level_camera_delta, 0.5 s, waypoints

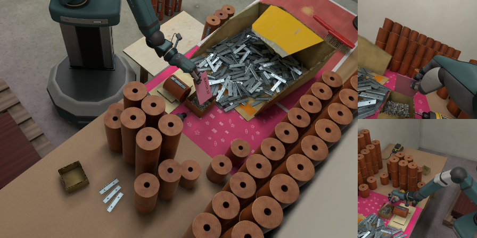R 203 983 790, 61 77 -16, 44 -50 -74, 0, tips 15 38 124, 21 50 125, 4 54 125. Camera 1829, 11 85 51, 99 -13 0

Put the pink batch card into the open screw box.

R506534498500500500500t503512496i499494498m500497499
